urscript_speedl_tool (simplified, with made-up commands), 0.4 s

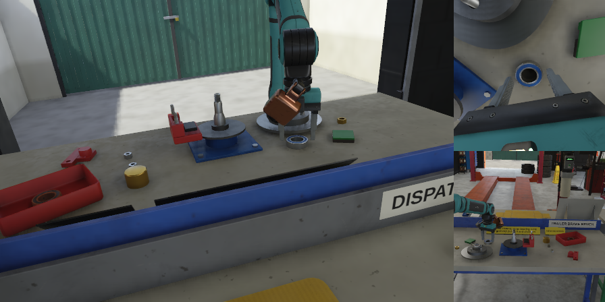R 158 341 806, 0 100 0, 98 0 -17, 69. Camera 371, -3 42 91, 100 8 0

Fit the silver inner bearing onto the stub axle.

speedl(in_tool([0.001, 0.000, 0.018, 0.00, -0.01, 0.00]), a=5)
rq_move(189)
